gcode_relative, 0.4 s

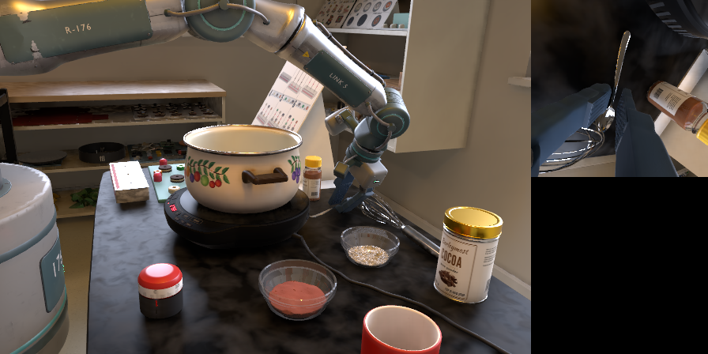R 734 143 23, -11 46 -88, -21 86 47, 13. Base. Camera 284 -710 397, 29 90 -32, 95 -30 2

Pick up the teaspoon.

G91 G1 X0.2 Y-3.4 Z-13.5
